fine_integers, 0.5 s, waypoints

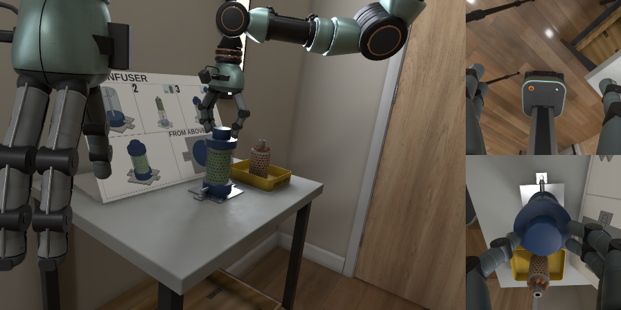R 460 -435 160, 0 0 -100, 74 -68 0, 52, tips 0 -35 145, 12 34 146, -12 34 146. L 622 30 188, 0 0 -100, 0 -100 0, 126, tips 0 75 145, 12 -74 147, -12 -74 147. Base. Camera 534 277 297, -14 -95 -27, -99 12 9
46003,-43466,16023,28753,12595,-22,5180,0,-3517,14548,1151,3382,14609,-1151,3366,14617,62212,3038,18761,-31392,-11,42,12610,0,7515,14544,1151,-7409,14653,-1152,-7409,14653,0,0,0

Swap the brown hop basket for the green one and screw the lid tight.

46046,-43464,15970,17289,26223,8,5201,0,-3583,14547,1152,3353,14613,-1152,3340,14623,62240,3020,18740,-31395,-14,42,12610,0,7516,14544,1152,-7410,14652,-1151,-7410,14652,-22,17,2
